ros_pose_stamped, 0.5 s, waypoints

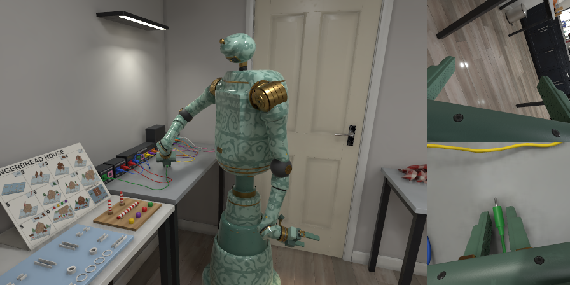R 317 -410 876, -17 -61 -77, -97 26 1, 21. L -166 320 691, -90 31 -32, -2 69 72, 110. Base. Camera 638 1128 1437, -37 -89 -26, -93 38 1
right_pose: {position: {x: 0.3173, y: -0.4097, z: 0.8757}, orientation: {x: 0.574, y: -0.746, z: 0.203, w: 0.272}}
right_gripper: {position: 0.0210}
left_pose: {position: {x: -0.1662, y: 0.3204, z: 0.6909}, orientation: {x: 0.213, y: -0.783, z: -0.328, w: 0.483}}
left_gripper: {position: 0.1100}
base: {forward: 0.0000, left: 0.0000, turn_left: 0.000}

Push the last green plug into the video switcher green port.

right_pose: {position: {x: 0.3176, y: -0.4099, z: 0.8748}, orientation: {x: 0.570, y: -0.748, z: 0.204, w: 0.273}}
right_gripper: {position: 0.0000}
left_pose: {position: {x: -0.1658, y: 0.3203, z: 0.6910}, orientation: {x: 0.213, y: -0.783, z: -0.329, w: 0.483}}
base: {forward: 0.0001, left: 0.0001, turn_left: 0.000}
